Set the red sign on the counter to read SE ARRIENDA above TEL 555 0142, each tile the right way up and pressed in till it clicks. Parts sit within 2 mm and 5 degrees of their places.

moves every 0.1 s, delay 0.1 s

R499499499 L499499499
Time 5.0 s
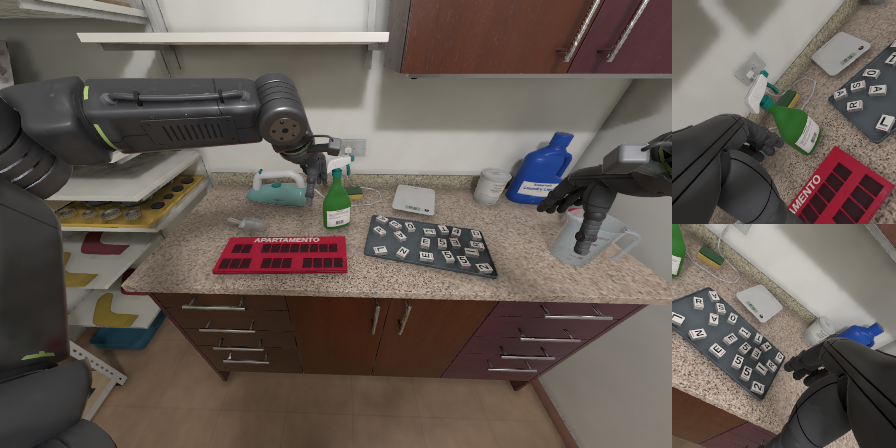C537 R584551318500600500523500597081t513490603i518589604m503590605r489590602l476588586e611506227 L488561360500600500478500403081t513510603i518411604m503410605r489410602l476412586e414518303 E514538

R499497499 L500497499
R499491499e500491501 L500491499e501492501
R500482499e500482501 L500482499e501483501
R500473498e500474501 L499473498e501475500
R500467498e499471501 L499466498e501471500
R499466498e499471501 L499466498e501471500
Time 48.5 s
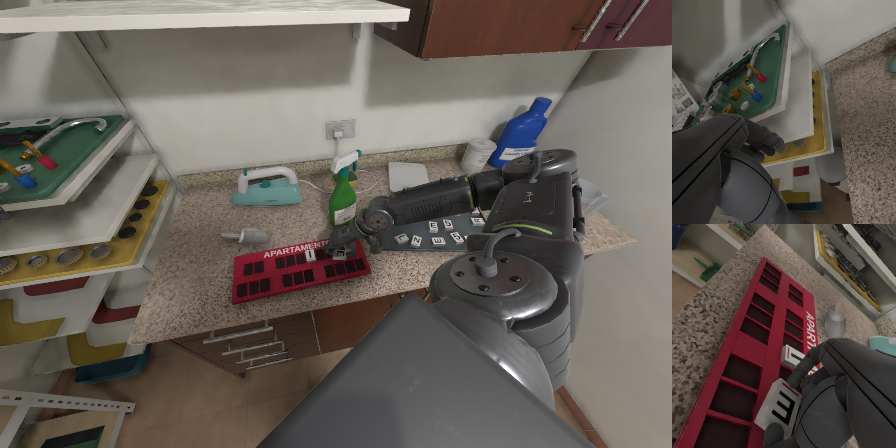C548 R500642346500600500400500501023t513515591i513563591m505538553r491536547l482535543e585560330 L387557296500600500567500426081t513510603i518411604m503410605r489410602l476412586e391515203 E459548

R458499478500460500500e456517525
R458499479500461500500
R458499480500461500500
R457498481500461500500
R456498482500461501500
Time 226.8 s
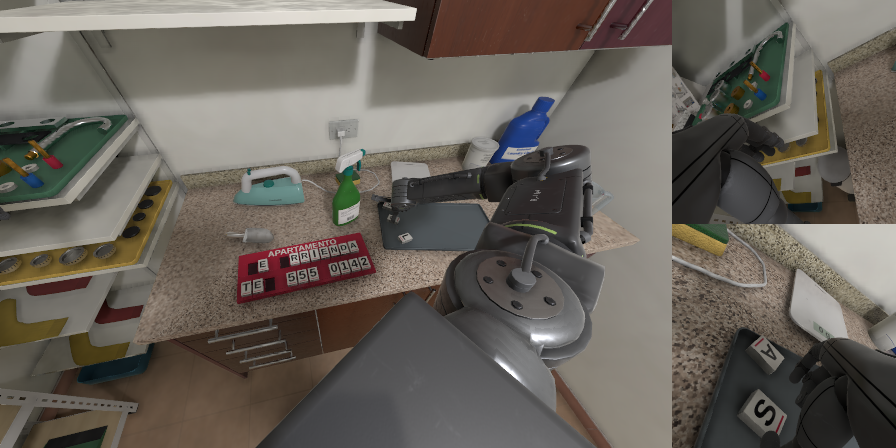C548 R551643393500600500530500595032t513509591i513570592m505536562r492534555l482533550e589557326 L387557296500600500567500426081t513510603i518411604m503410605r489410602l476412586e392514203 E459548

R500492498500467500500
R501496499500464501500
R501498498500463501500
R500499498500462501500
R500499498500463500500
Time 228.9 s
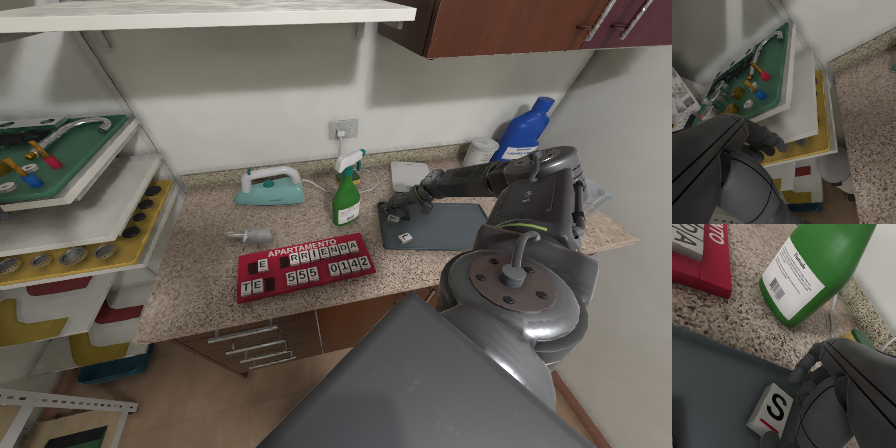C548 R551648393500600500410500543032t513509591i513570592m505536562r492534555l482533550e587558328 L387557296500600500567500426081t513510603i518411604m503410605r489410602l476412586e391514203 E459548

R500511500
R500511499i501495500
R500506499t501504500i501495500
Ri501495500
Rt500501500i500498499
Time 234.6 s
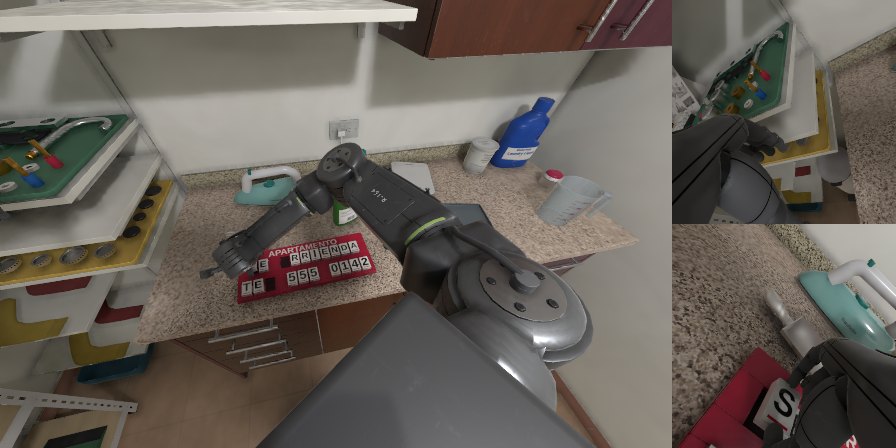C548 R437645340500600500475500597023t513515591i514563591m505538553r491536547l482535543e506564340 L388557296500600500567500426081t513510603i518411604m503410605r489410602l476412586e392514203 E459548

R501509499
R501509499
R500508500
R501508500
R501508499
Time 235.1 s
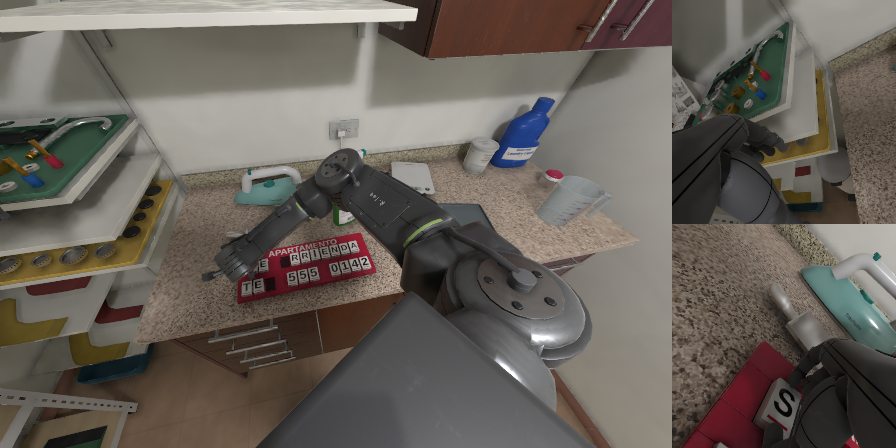C548 R437649340500600500476500597023t513515591i514563591m505538553r491536547l482535543e505567339 L388557296500600500567500426081t513510603i518411604m503410605r489410602l476412586e392514203 E459548

R501507499
hold
R501506500
hold
hold
R501501500t501512497i502488497
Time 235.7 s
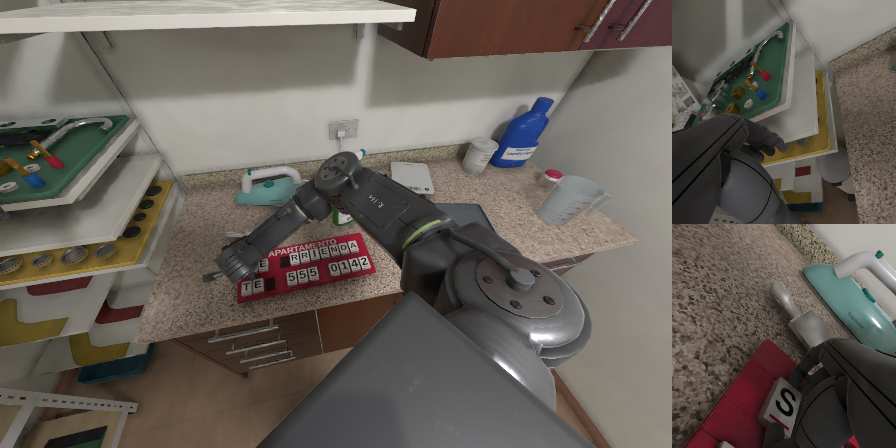C548 R436650340499600500476500597023t513515590i513563591m505538553r491536547l482535543e504568339 L387557296500600500567500426081t513510603i518411604m503410605r489410602l476412586e392514204 E459548

R502498500t500504499i500496499e497496500
Rt500499500i500501500e498496500
R501497500t500498500
Rt499498500i500502500
R501495499t498498500i500502500
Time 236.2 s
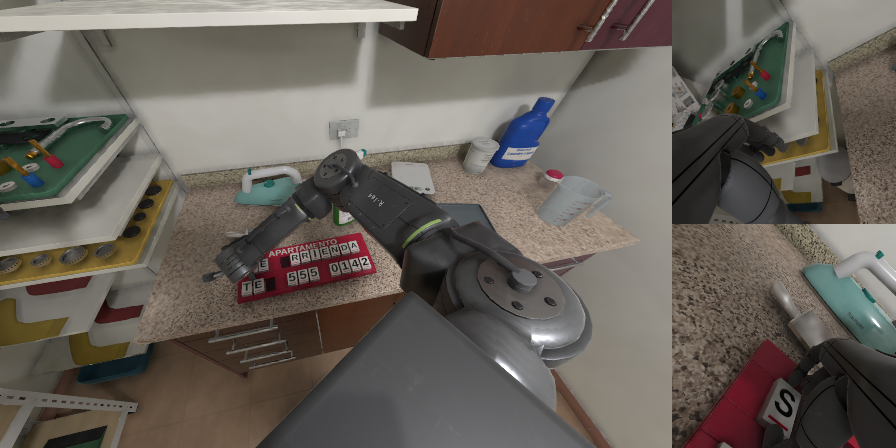C548 R437650340500600500476500597025t513513590i513565591m505538553r491536547l482535543e505567338 L388558296500600500567500426081t513510603i518411604m503410605r489410602l476412586e392514203 E459548

R502489499t499495501i499505500m500500501r500499501l500500501
R503483499t500496501m500499504l501498502e498486502
R510479496500499500500t501497501m500500505r500498505l500499504e503477505
R520480492500497500500m500500505r500499504l500499503e511475508
R536486487500495500500m500500505e522480511
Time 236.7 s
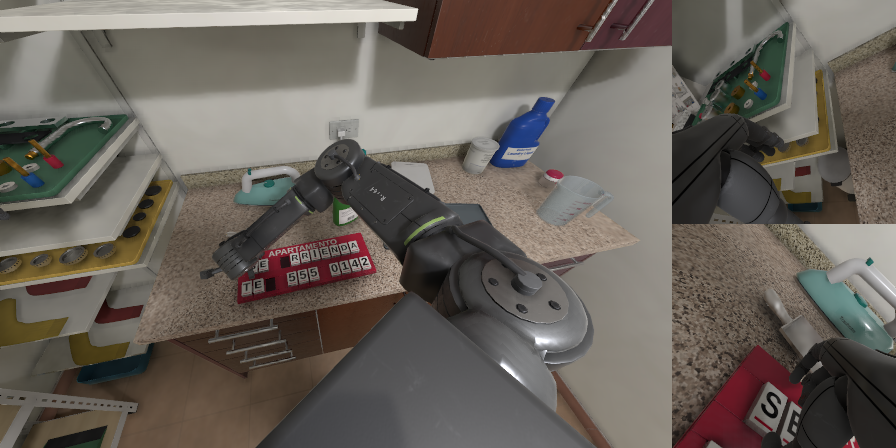C548 R438644339500600500475500597032t512509591i513570592m505538557r492534550l482533546e505563339 L388558296500600500567500426081t513510603i518411604m503410605r489410602l476412586e392514203 E459548

R549492484500493499500m500499504r500500502l500500501e533488513
R559497483500492499500m500499503l500500501e543493514
R564499484500491499500r500500502e549495513
R566500487500490500500r500500502l501500501e555499510
R565500490500490500500l501500501e562500508
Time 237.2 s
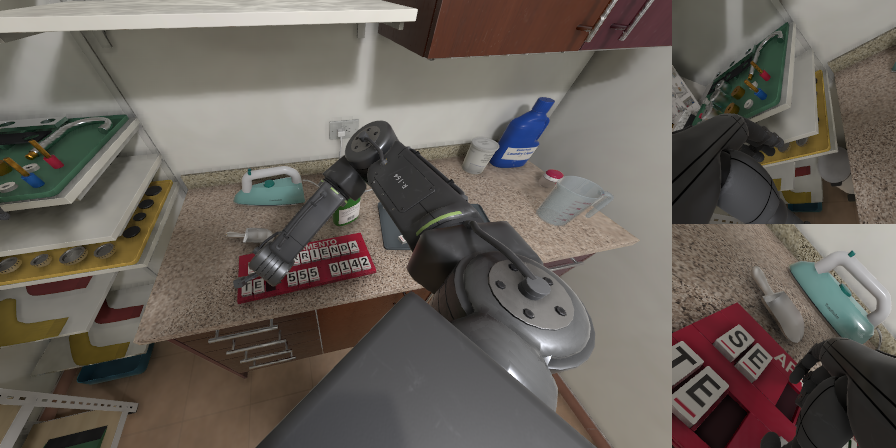C548 R459641333500600501465499594032t512509592i513570591m505537562r492534553l482533548e519557345 L388558296500600500567500426081t513510603i518411604m503410605r489410602l476412586e392514203 E459548

R563500494499490500500r500500502l500500501e565498504
R561500497499490499500l500500501e571502498
R559500501499490500500l500500501e580506490
R557500505500490500500e589512480
R556500510500490500500e591510470
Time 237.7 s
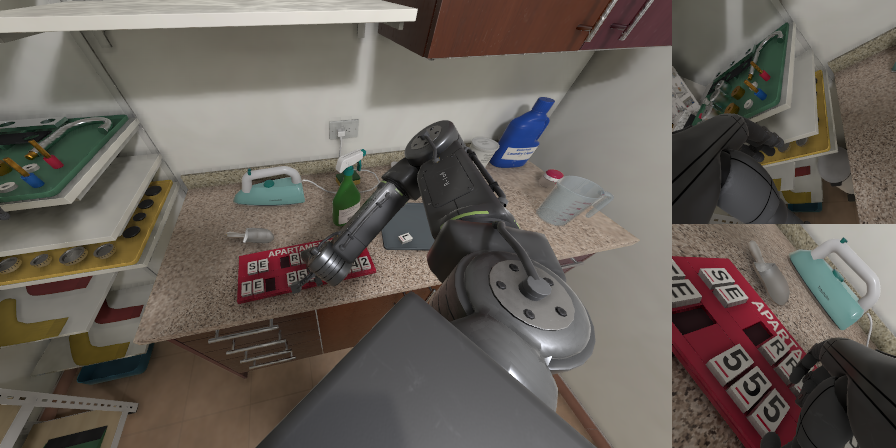C548 R485641332500600500451500587032t512509592i513570591m505537562r492534555l482533549e548557346 L387558296500600500567500426081t513510603i518411604m503410605r489410602l476412586e392514203 E459548

R554500515500490500500e587506461
R552500519501490500500e578500456
R551499523501490500500e568495454
R549499528501490500500e556490455
R548499531500490500500
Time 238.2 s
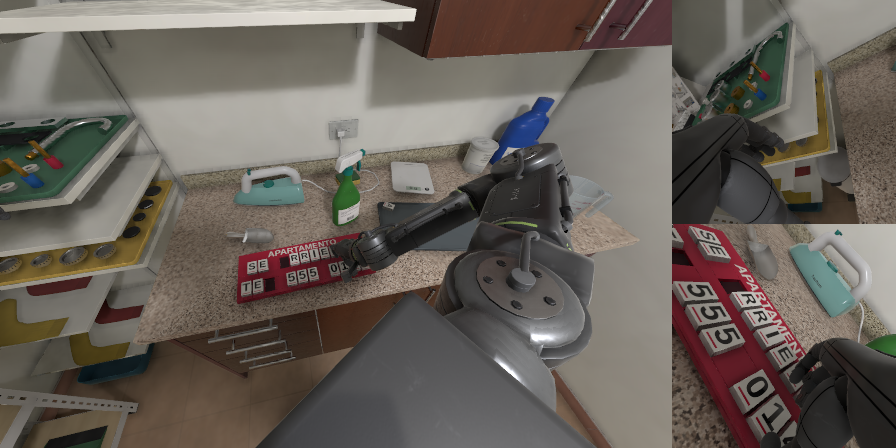C548 R506642340500600500439500579032t512509592i513570591m505537562r492534556l482533549e583559331 L387557296500600500567500426081t513510603i518411604m503410605r489410602l476412586e391514203 E459548

R545499535500490500500
R544500538500490500500
R542499543500490500500
R540499546500490500500
R536499549501491500500
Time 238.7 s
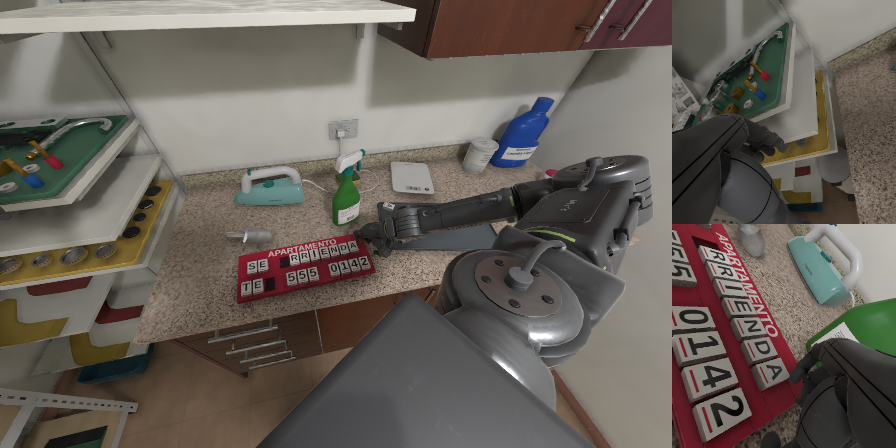C548 R525642356500600499428501569032t512509592i513570591m505537562r492534556l482533549e598555317 L387558296500600500567500426081t513510603i518411604m503410605r489410602l476412586e391514203 E459548

R533499549501491500500
R530500550501492500500
R528502551501492500500
R527504553501492500500
R527505560501491500500
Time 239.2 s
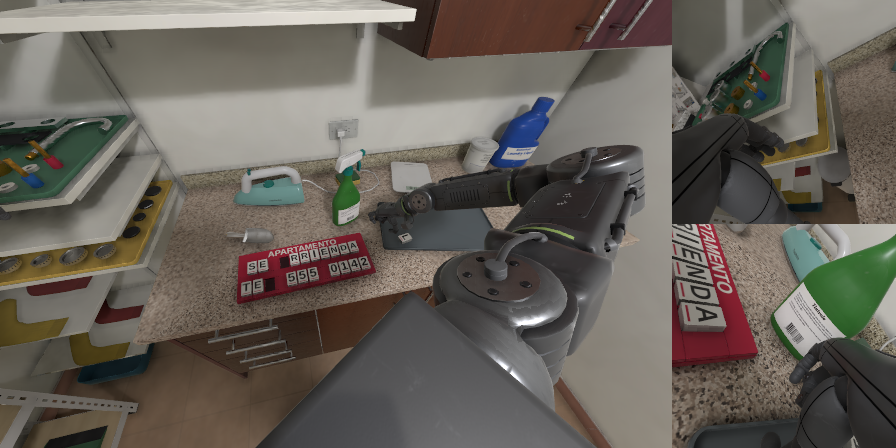C548 R539643378501600499420501560032t512509592i513570591m505537562r492534556l482533549e596553320 L387558296500600500567500426081t513510603i518411604m503410605r489410602l476412586e391514203 E459548

R527507565501490500500
R524507566501491501500
R519508560502492501500
R512508546502494500500
R508508529501496500500e462531518
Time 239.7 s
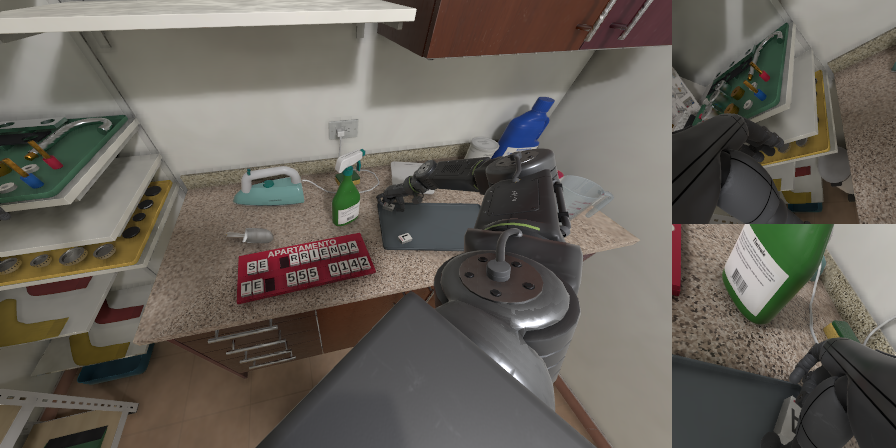C548 R549646404500600499413500549032t512509592i513570591m505537562r492534556l482533549e581562332 L387558296500600500567500426081t513510603i518411604m503410605r489410602l476412586e391514203 E459548

R504505514e477523508
Re489513503
hold
hold
hold
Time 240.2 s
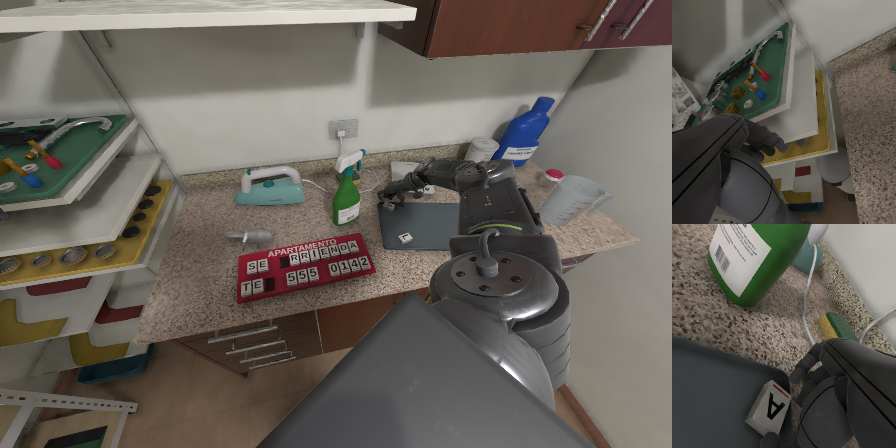C548 R550648410500600500412500547032t512509592i513570591m505537562r492534556l482533549e572569336 L387557296500600500567500426081t513510603i518411604m503410605r489410602l476412586e391514203 E459548

hold
hold
hold
R499498497
R498498497
hold
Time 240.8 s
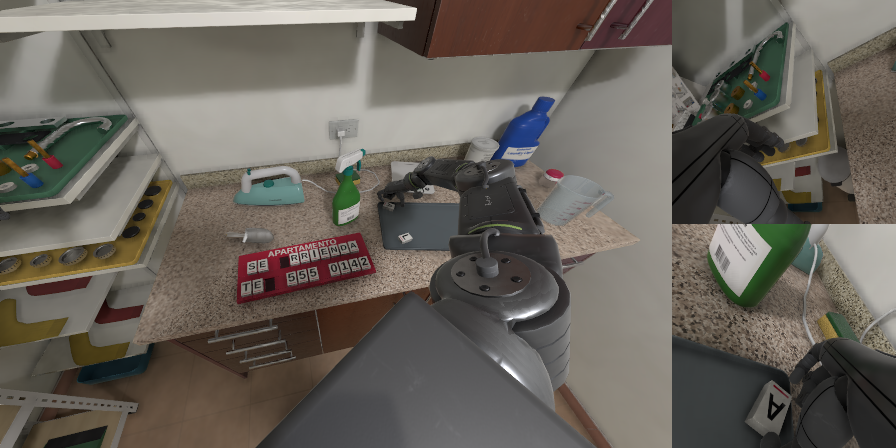C548 R550648410500600500412500547032t512509592i513570591m505537562r492534556l482533549e572569336 L387557296500600500567500426081t513510603i518411604m503410605r489410602l476412586e392514203 E459548

hold
hold
R500506498t500502499i500498500
R500511498t501505499i501495500
R499511498
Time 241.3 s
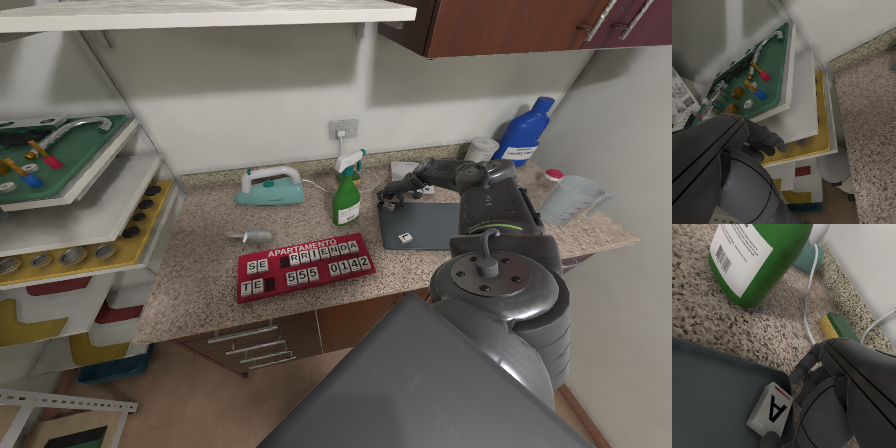C548 R550649410500600500412500547031t512509591i513569592m505537562r492534556l482533549e572569336 L387557296500600500567500426081t513510603i518411604m503410605r489410602l476412586e392514203 E459548

Rt501505500i501495500
Rt500504500i500495500
Rt500501500i500497500
R500499498t500504499i500495498m500500499r500500499
Rt501510498i502489496m500500497r500500497l501500498
Rt501516496i502485494
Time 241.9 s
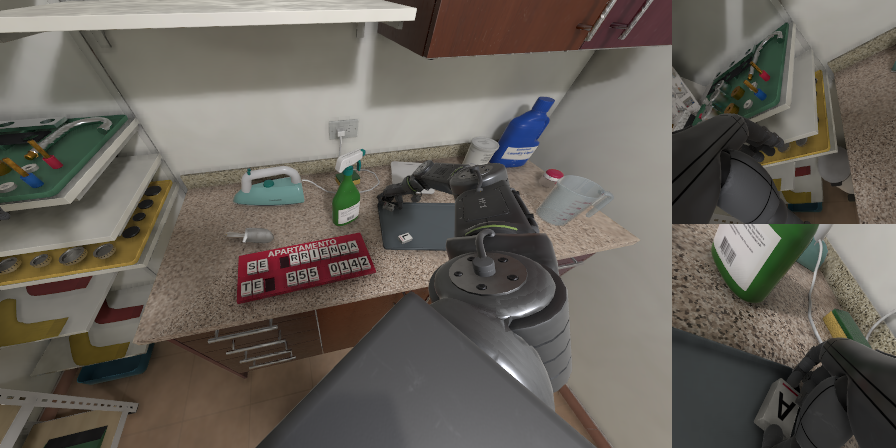C548 R550651410500600500412500547023t513514591i514563591m505537562r492534555l482533549e570572337 L387557296500600500567500426081t513510603i518411604m503410605r489410602l476412586e392514203 E459548

Ri502486495m500500497
Rt502516496i503485495m500500497r500500498l500500498
Rr500500498
R500495499m500500497r500500498l500500498
R500487498t501516495r500500498l500501498
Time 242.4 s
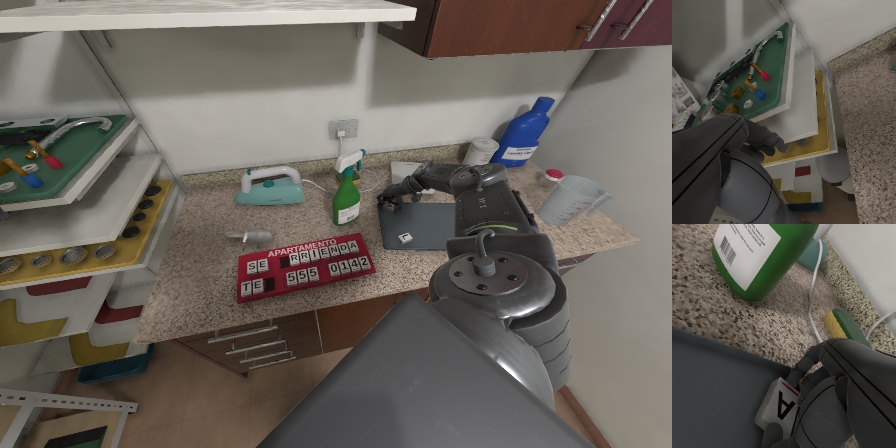C548 R550651410500600500412500547022t513515591i515563591m505537557r492534551l482533546e570572337 L387557296500600500567500426081t513510603i518411604m503410605r489410602l476412586e392514203 E459548

R498480492500498500500e518488493
R496477480500494500500m500500498r500500498l500501498e529482486
R491478463501488500500
R486481447501482500500
R480486433500477500500i501484494m500501499r500501499l500501499
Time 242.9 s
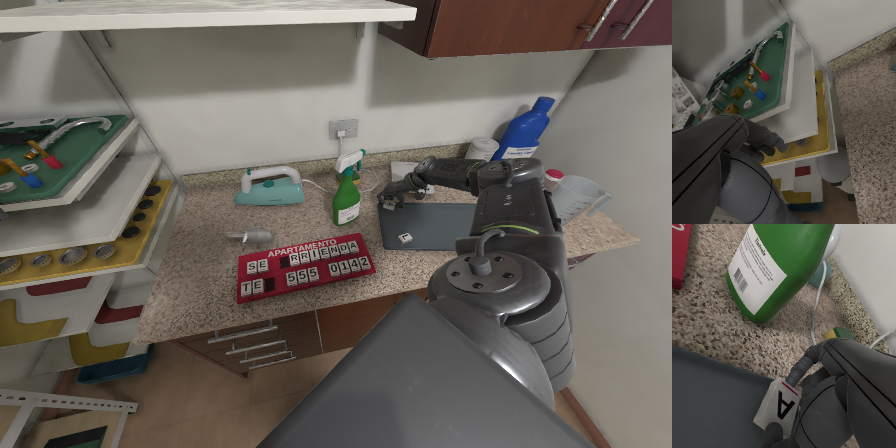C548 R548644403500600500408500540022t513515591i515563592m505537554r492534549l482534544e579566333 L387557296500600500567500426081t513510603i518411604m503410605r489410602l476412586e392514202 E459548

R476492425499473500500
R473496424499470500500
R471499426499469501500
R470499431499469501500r500501499
R469500435499470501500
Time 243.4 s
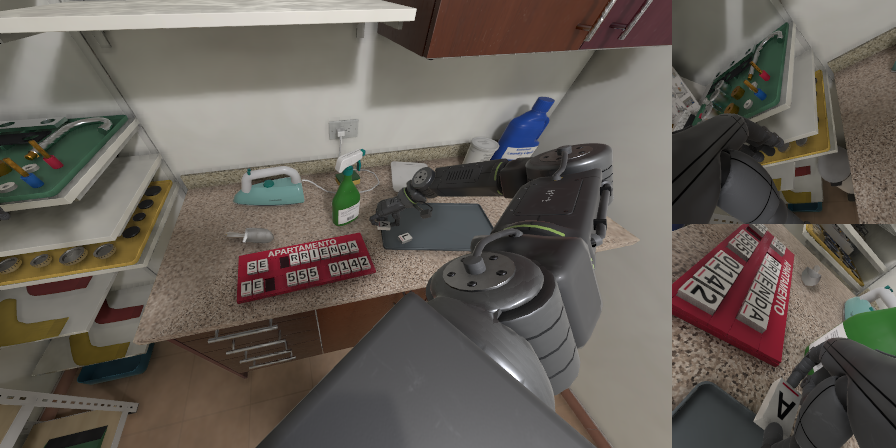C548 R538641374500600501400500501023t513515591i513563592m505538553r492535548l482535543e591555325 L387557296500600500567500426081t513510603i518411604m503410605r489410602l476412586e391514203 E459548

R468500440499470500500
R466500445499470500500
R464500450499469500500
R462499455499469500500
R461499461499470500500
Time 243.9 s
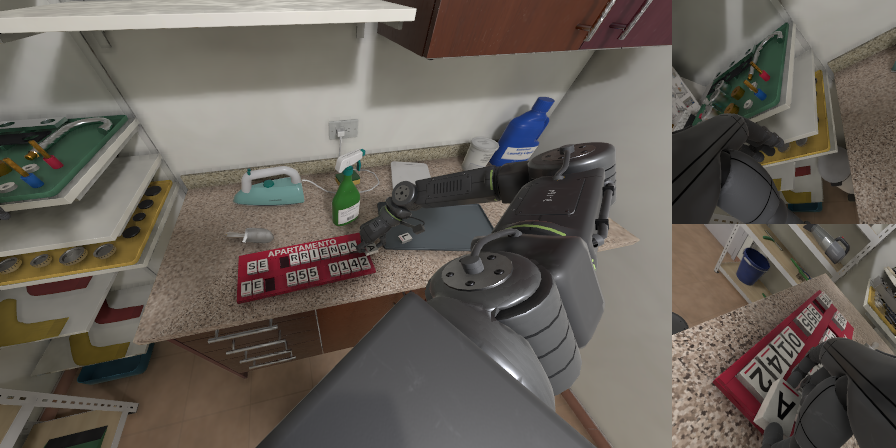C548 R524642351500600501409501459023t513515591i513563592m505538553r492535547l482535543e591554324 L387557296500600500567500426081t513510603i518411604m503410605r489410602l476412586e391514203 E459548

R460499466499470500500
R459499471499470500500
R457499476500470500500e466525523
R456499482500470500500
R455499486500470500500
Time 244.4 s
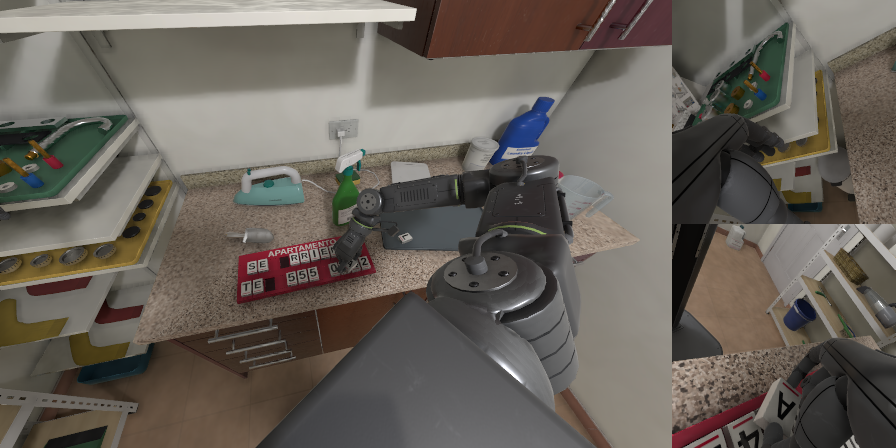C548 R507642338500600500435500424023t513515591i513563592m505538553r492535547l482535543e582563331 L387557296500600500567500426081t513510603i518411604m503410605r489410602l476412586e392514203 E459548

R453499491500470500500
R452499495500471500500e442522522
R450499501500471501500e435516521
R449500505500471500500e428508519
R448500510500470500500e421500516
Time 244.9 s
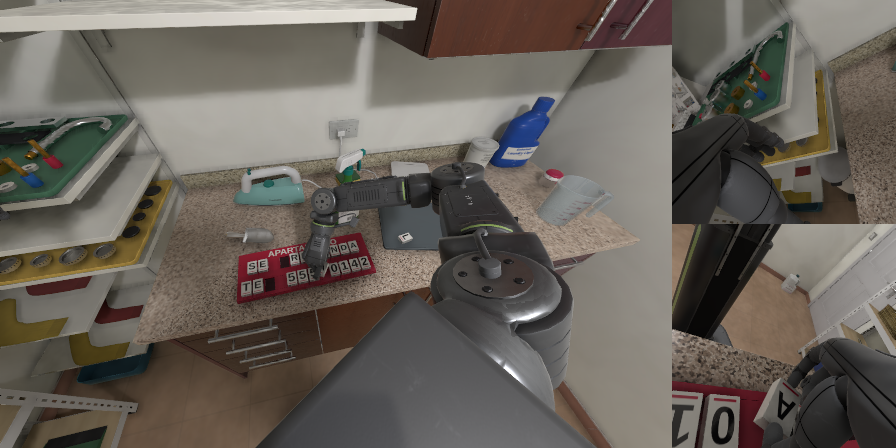C548 R487642335500600500474500404023t513515591i513563592m505538553r492535547l482535543e561573341 L387557296500600500567500426081t513510603i518411604m503410605r489410602l476412586e392514203 E459548

R447501514500470500500e414490512
R448503518501472500500e410481506
R452506520501475500500e407472498
R462507518501480500500e415473491
R472506516502485501500e431478487
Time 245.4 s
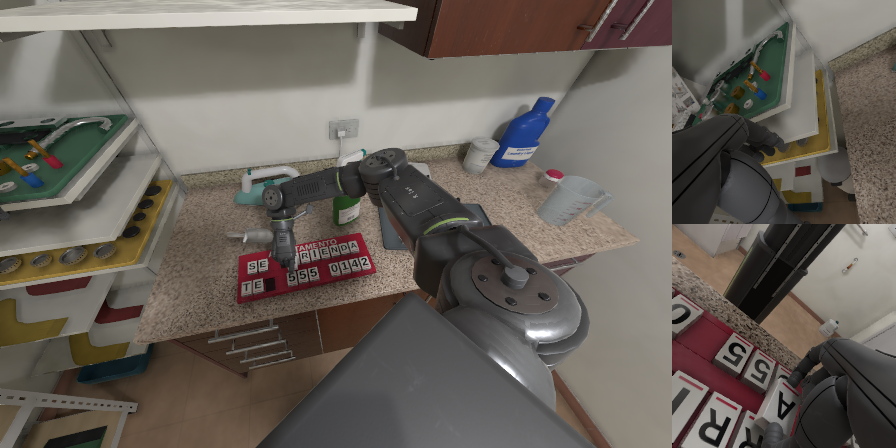C548 R466644341501600498515498401023t513515591i513563592m505538553r492535547l482535543e526569344 L388557296500600500567500426081t513510603i518411604m503410605r489410602l476412586e392514203 E459548

R483503511502491501500e455485487
hold
R499499502
hold
hold
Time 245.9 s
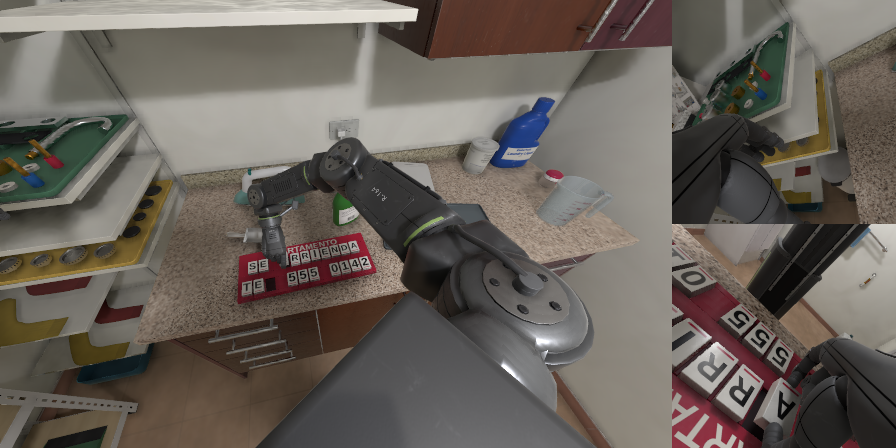C548 R460645345500600500525500403023t513515591i513563592m505538553r492535547l482535543e507562341 L388558296500600500567500426081t513510603i518411604m503410605r489410602l476412586e392514203 E459548

hold
hold
hold
R502500499
hold
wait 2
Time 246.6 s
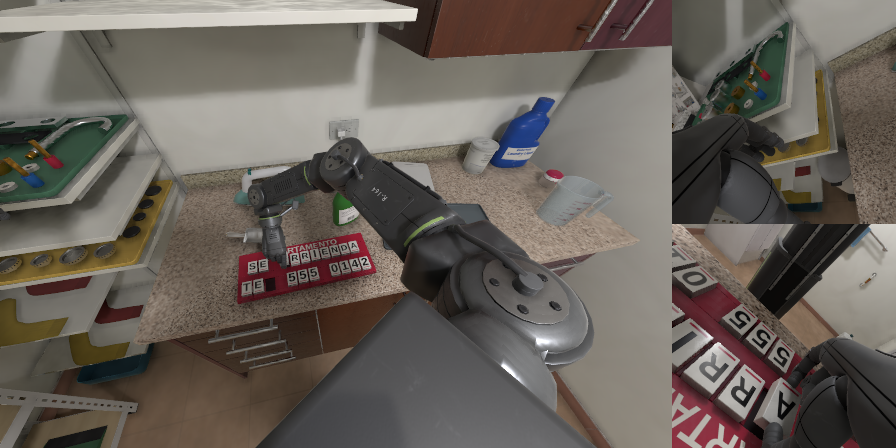C548 R460645345500600500525500403023t513515591i513563592m505538553r492535547l482535543e507562341 L388558296500600500567500426081t513510603i518411604m503410605r489410602l476412586e392514203 E459548

R502503500
R501507500
R501510500
R501509499
R501508499
R501508499
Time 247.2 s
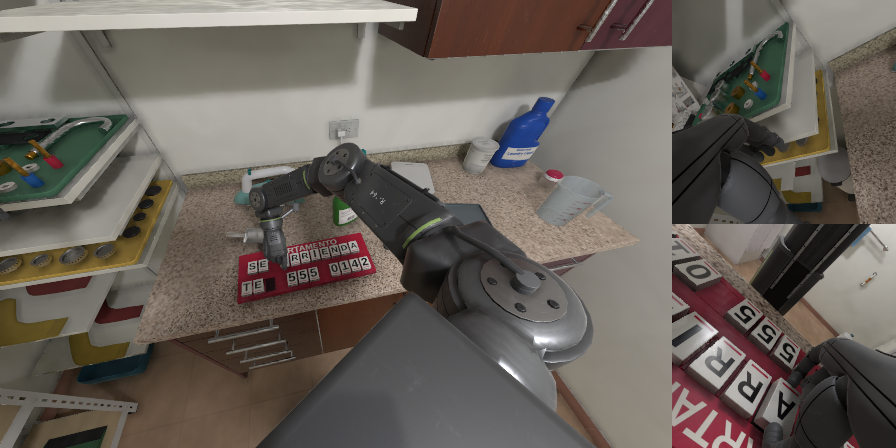C548 R460648346500600500525500403023t513515591i513563592m505538553r492535547l482535543e506565340 L388558296500600500567500426081t513510603i518411604m503410605r489410602l476412586e392514203 E459548

R501508499
R501507499
hold
R502506499
hold
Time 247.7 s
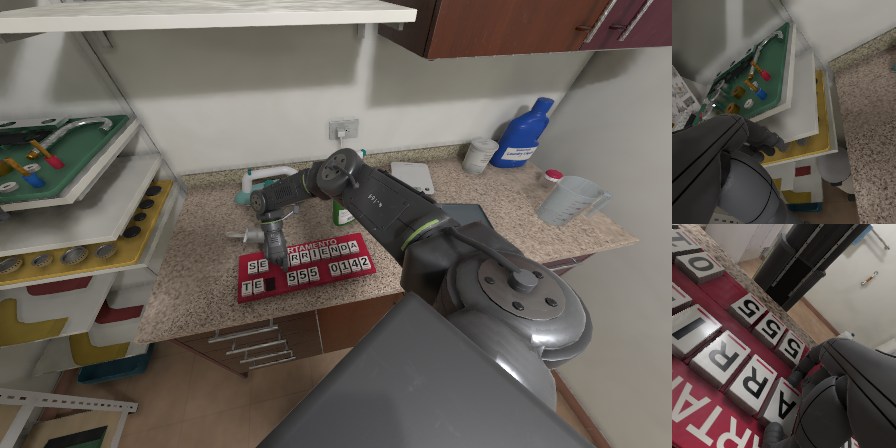C548 R460650346500600500525500403023t513515590i513563591m505538553r492535547l482535543e506567340 L388558296500600500567500426081t513510603i518411604m503410605r489410602l476412586e392514203 E459548

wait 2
R502501499t501512497i502488496
R502498499t500504499i501495499
R502497499t500499500i500501500
Rt500498500
R502497499t499498500i500502500
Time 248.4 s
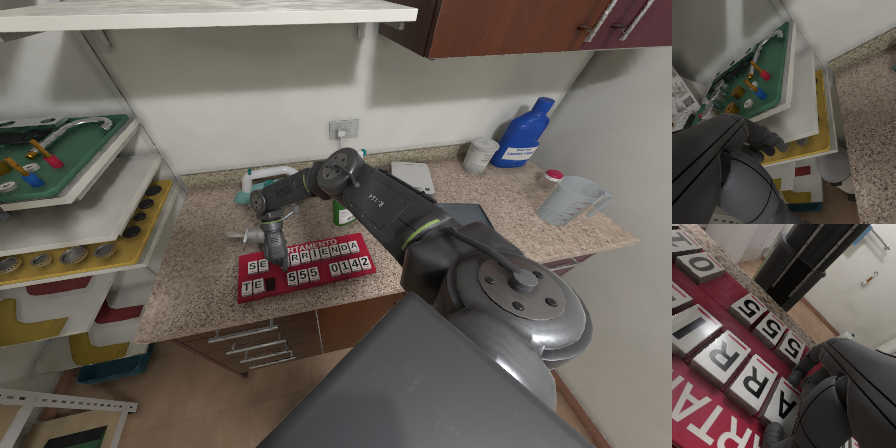C548 R460650346500600500525500403023t513515590i514564591m505538553r492535547l482535543e506566339 L388558296500600500567500426081t513510603i518411604m503410605r489410602l476412586e392514203 E459548

R501496499t500497500i500502500
R501489499t499495501i499505500m500500501r500500501l500499501
R502483498t500496501m500499505r500498503e503486503
R511479494500503500500m500500505r500499505l500498504
R522480488500506500500m500500505r500499503l500499503
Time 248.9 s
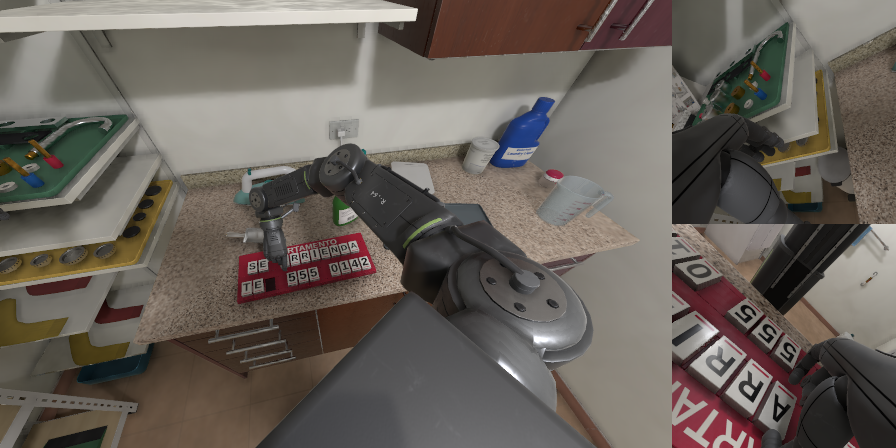C548 R460647346500600500525500403031t513509591i513569591m505537555r492535548l481534543e507564340 L388557296500600500567500426081t513510603i518411604m503410605r489410602l476412586e392514203 E459548

R539485481500512500500m500500505r500500502l501499505
R552491476500516500500r500500502e567486516
R562496474499520500500l501500503e583496511
R566498475499522500500r500500502e590503503
R567499479499524500500r500500502l500500501e589504495
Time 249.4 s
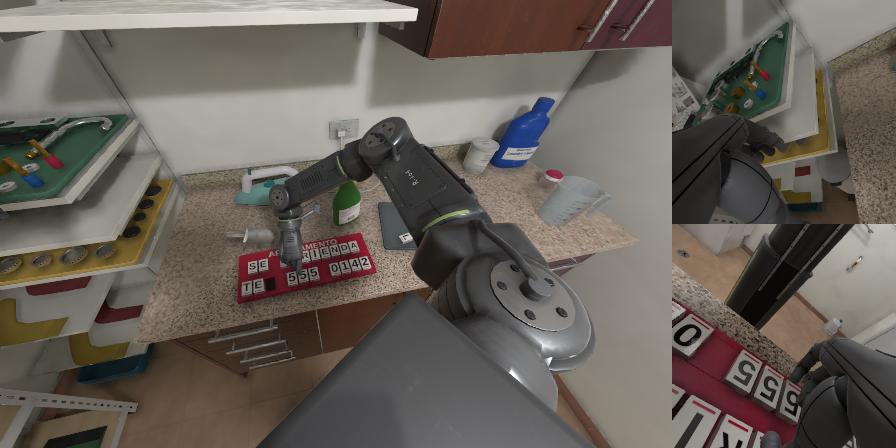C548 R475642339500600501509501400032t513509591i513570591m505537562r492534553l482533549e529556347 L388557296500600500567500426081t513510603i518411604m503410605r489410602l476412586e392514202 E459548

R567499484500524500500e585502487
R565500489499524500500e584505478
R564499494499524500500
R562500500499524500500
R560500506500524500500
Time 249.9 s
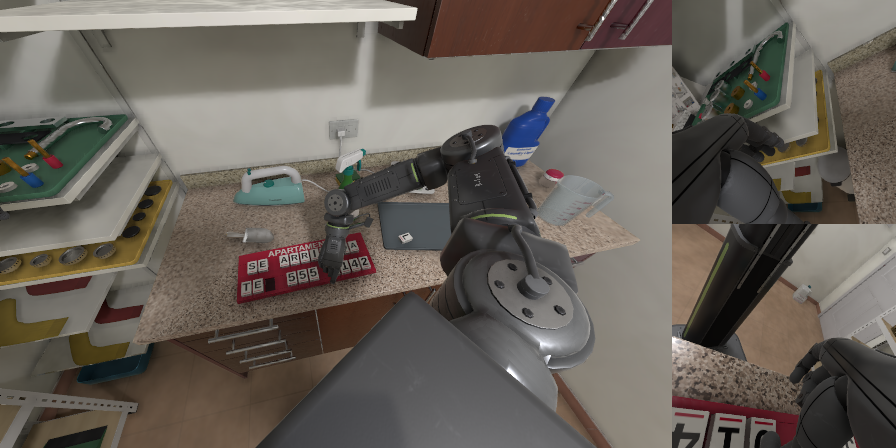C548 R503641333500600500474500403032t513509591i513570591m505537562r492534555l482533550e566557341 L387557296500600500567500426081t513510603i518411604m503410605r489410602l476412586e392514203 E459548

R558500512500524499500
R556499517500523499500
R555499522500523499500
R553500527500523500500
R551503533500524500500
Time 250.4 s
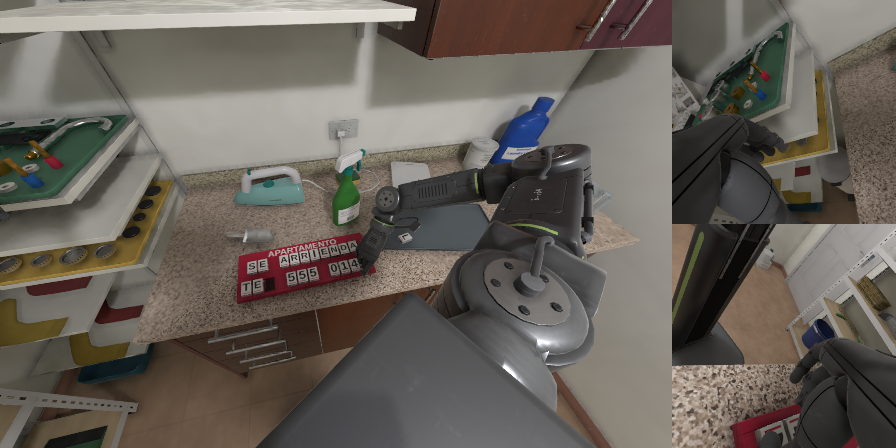C548 R527641339500600500443500418032t513509591i513570591m505537562r492534555l482533550e589557326 L387557296500600500567500426081t513510603i518411604m503410605r489410602l476412586e392514203 E459548

R550506538500524500500
R548508544500524499500
R546508548500523499500
R540509549501521499500
R534510545501518499500
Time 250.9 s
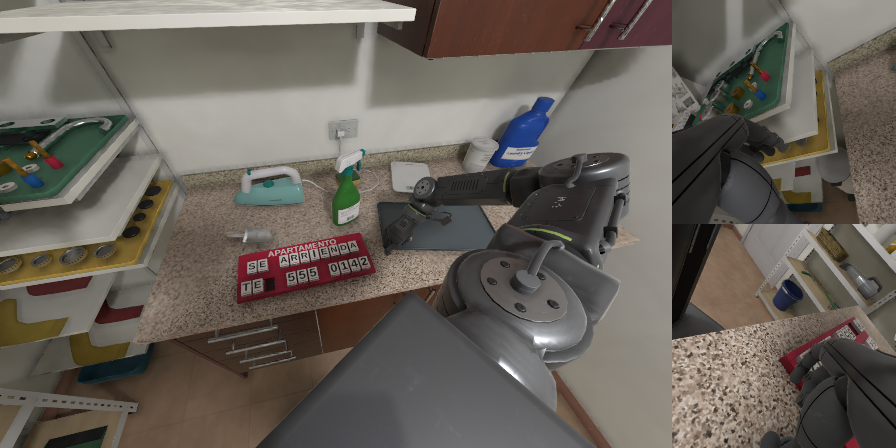C548 R548644356499600499418499443032t513509591i513570591m505537562r492534555l482533550e594556321 L387557296500600500567500426081t513510603i518411604m503410605r489410602l476412586e391514203 E459548

R525510536501514499500
R516508526501509499500
R508505514501505500500
hold
R500500500
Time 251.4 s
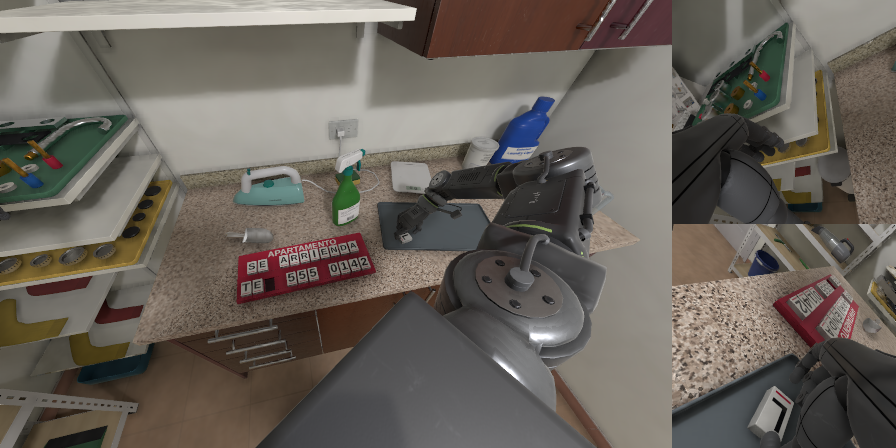C548 R558648371500600500408500460032t513509591i513570591m505537562r492534555l482533550e589558326 L387557296500600500567500426081t513510603i518411604m503410605r489410602l476412586e391514203 E459548

hold
hold
hold
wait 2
R499499498
R498499498
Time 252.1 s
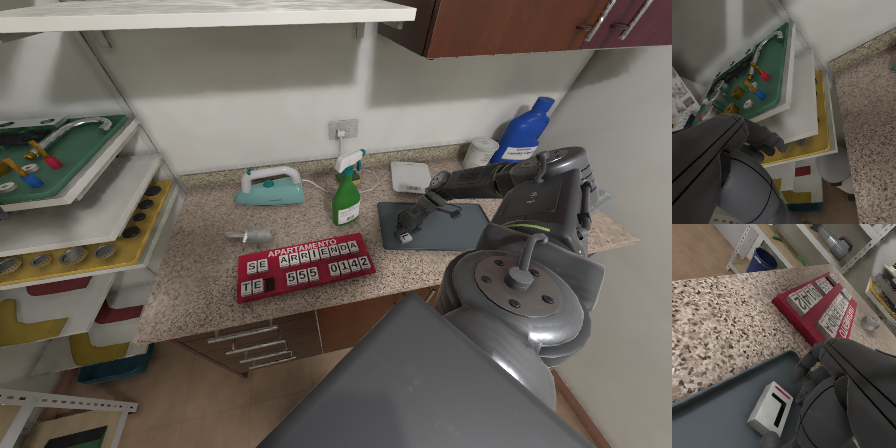C548 R558648371500600500408500460032t513509591i513570591m505537562r492534555l482533550e589558327 L387557296500600500567500426081t513510603i518411604m503410605r489410602l476412586e391514203 E459548

hold
hold
hold
R500506499t500503499i500497500
R500512499t501505499i501495500
R500512499t500504499
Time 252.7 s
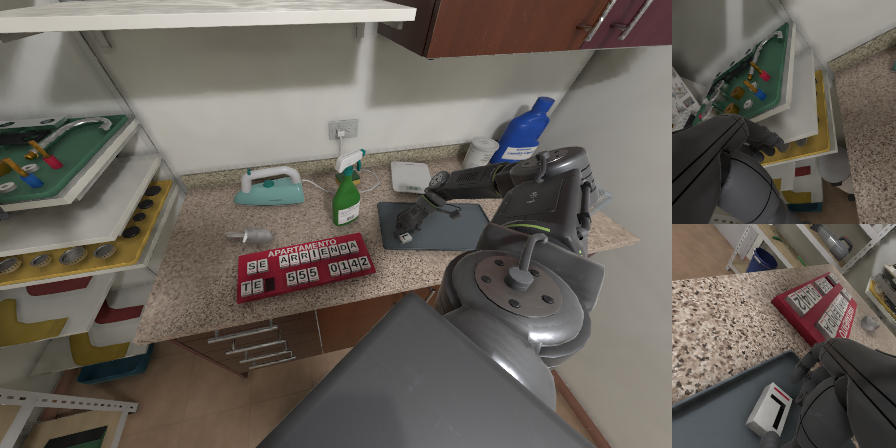C548 R558649371500600500408500460030t513510591i513569591m505537562r492534555l482533550e587558328 L387557296500600500567500426081t513510603i518411604m503410605r489410602l476412586e391514203 E459548

Rt501505500i501495500
Rt500504500i500495500
R500499498t500500501i500499500
Rt500504499i501495498l500500499
Rt501510497i502489496m500500497r500500498l500500498
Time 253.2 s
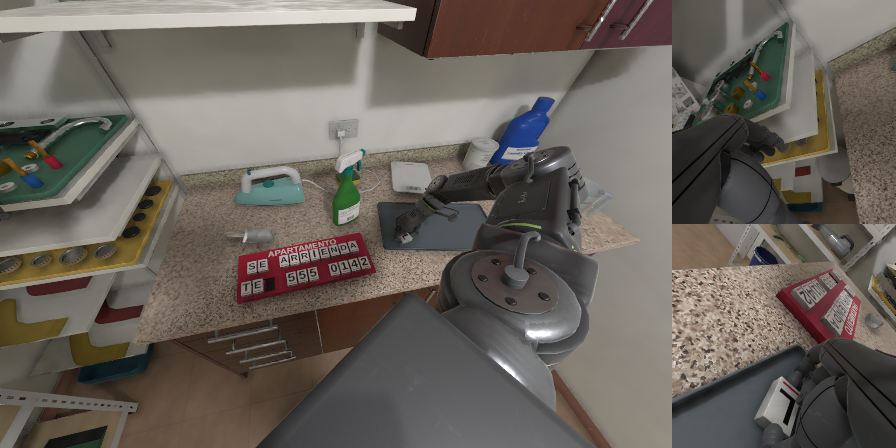C548 R558651371500600500408500460024t513514591i513564592m505537562r492534555l482533550e587559328 L387557296500600500567500426081t513510603i518411604m503410605r489410602l476412586e392514203 E459548

Rt501515496i502485495
Rr500500498l501500498
Rt501516496i502484495m500500497r500500498l501501498
Rr500500498
R500495498m500500497r500500498l500500498
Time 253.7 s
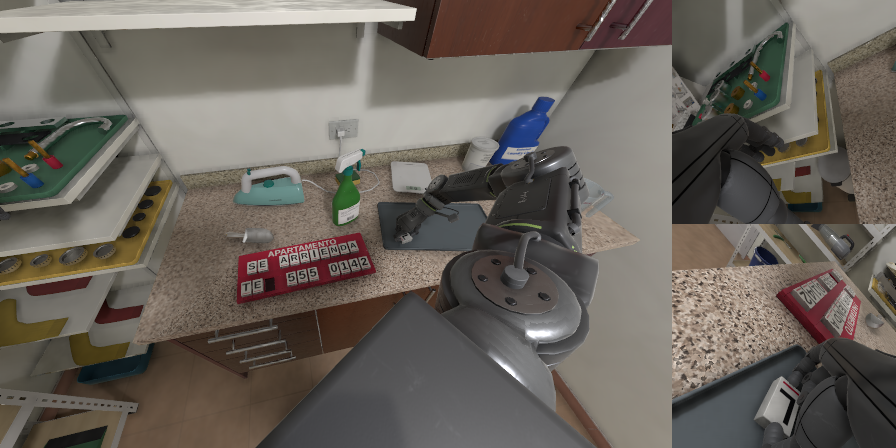C548 R558652371500600500408500460022t513515590i514563591m505537558r492534552l483533547e587559328 L387557296500600500567500426081t513510603i518411604m503410605r489410602l476412586e391514203 E459548

R500487499
R496480494500498500500m500500498r499500498l500500498
R489477486500495500500
R478479475500490500500m500500498r500500498l500500498
R466482463500484500500
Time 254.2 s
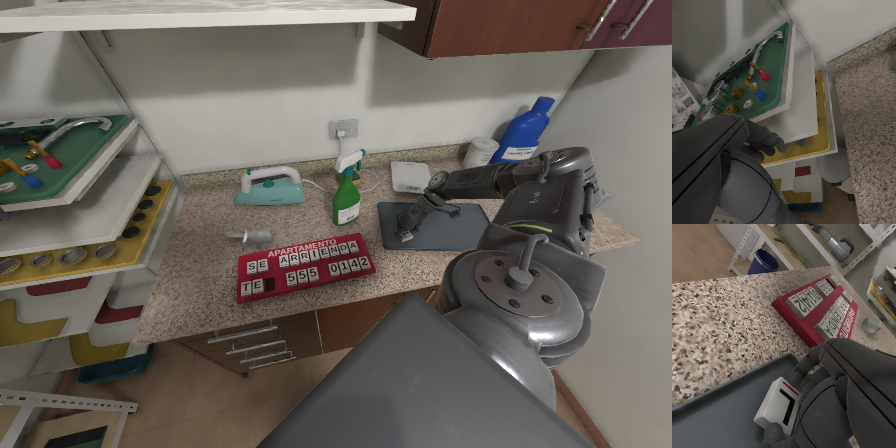C548 R557647369500600500409500459022t513515591i513563591m505537555r492534550l482534545e590557325 L387557296500600499567500426081t513510603i518411604m503410605r489410602l476412586e391514203 E459548

R455487455500480500500
R447493451500476500500m500501499r500501499l500501499
R442497450500475500500
R438499452499474500500
R436499455499473500500
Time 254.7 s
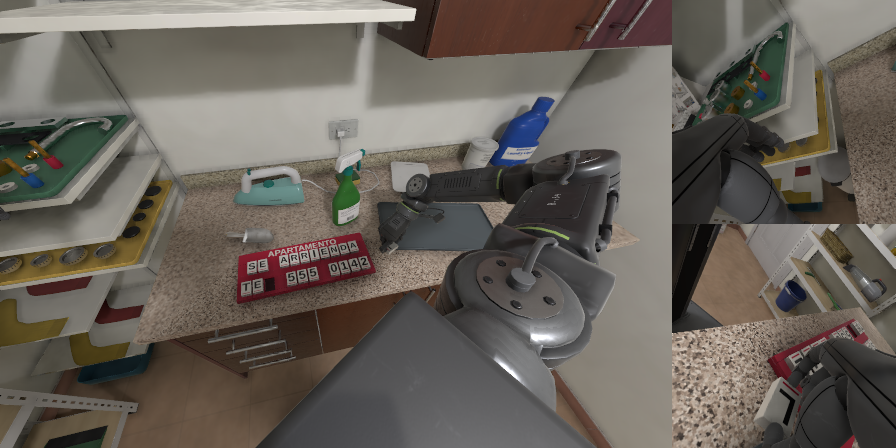C548 R539642353500600501424501435023t513515591i513563591m505538553r492535548l482534543e592556323 L387557296500600500567500426081t513510603i518411604m503410605r489410602l476412586e391514203 E459548

R435499459499473501500r499501499l500501500
R434499463499473501500
R432499467500474501500
R431499471500474500500
R429499475500474500500
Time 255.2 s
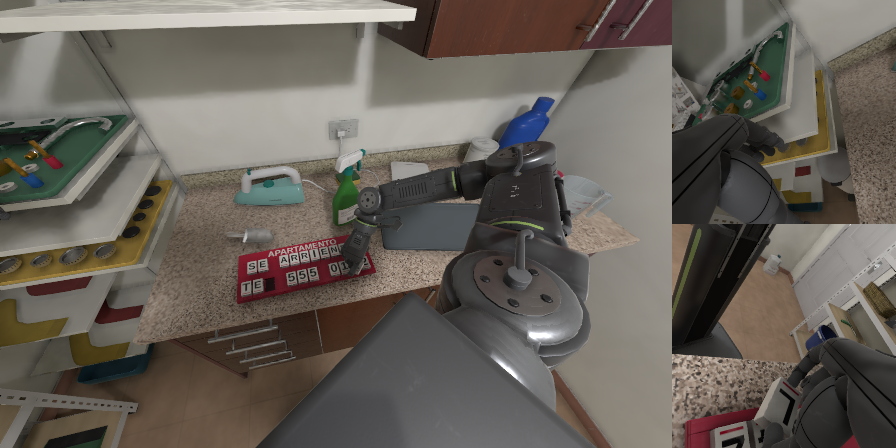C548 R512642336500600500455500411023t513515591i513563591m505538553r491535547l482535543e578559335 L387557296500600500567500426081t513510603i518411604m503410605r489410602l476412586e392514203 E459548

R428499479500474500500e420510529
R426499483500474501500
R425500487500474501500
R424501490500474501500
R427504493500475501500e407509496
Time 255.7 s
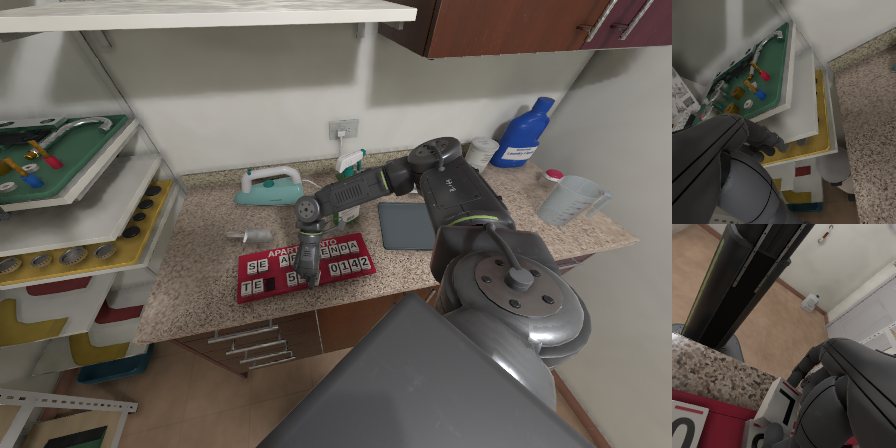C548 R481642328501600500491500400023t513515591i513563591m505538553r491536547l482535543e545564346 L387558296500600500567500426081t513510603i518411604m503410605r489410602l476412586e392514203 E459548

R433506497500478501500e409501488
R445507500501482501500e422497484
R460506502501487501500e443500484
R476504501501492501500
R490502501
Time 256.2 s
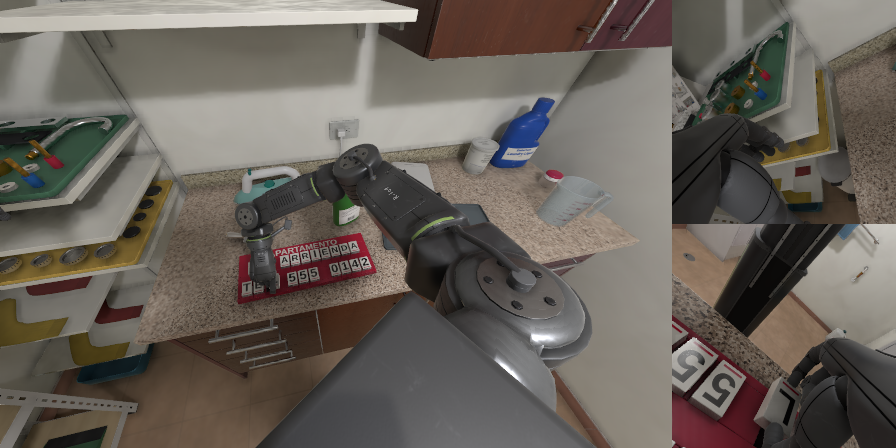C548 R455645326501600500522499402023t513515591i513563591m505538553r491536547l482535543e511566341 L388558296500600500567500426081t513510603i518411604m503410605r489410602l476412586e393514203 E459548

hold
hold
hold
hold
hold
